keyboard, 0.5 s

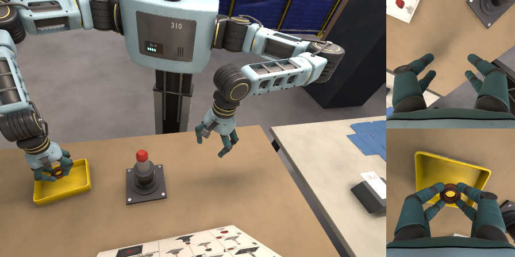R -382 613 333, 0 100 0, 79 0 61, 20, tips 19 -18 130, 19 18 130, -19 17 130, -19 -18 131. L 115 463 376, 0 100 0, -80 0 60, 60, tips 19 38 131, 19 -38 131, -19 -38 131, -19 38 131. Base. Camera 1544, 8 73 68, 99 -11 0

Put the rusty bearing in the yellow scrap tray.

R> a1 f52 s1 x15
